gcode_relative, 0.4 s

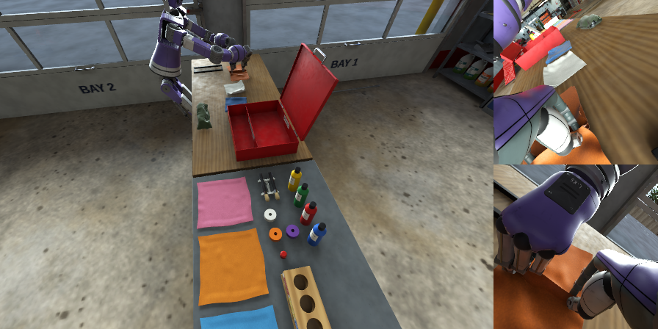R 548 -57 878, 0 1 -100, 0 100 1, 0, tips 17 40 123, 18 56 124, 6 45 63, -10 43 55. L 446 -55 879, 0 0 -100, 0 100 0, 0, tips 14 -41 122, 16 -58 124, 7 -45 63, -10 -43 56. Base. Camera 261 -1851 1734, 10 64 -76, 98 -18 -2

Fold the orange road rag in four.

T1 G91 G1 X-0.3 Y4.9 Z27.1 A-0.7 B0.3 C0.4 S0.0
T2 G91 G1 X-0.4 Y5.2 Z26.9
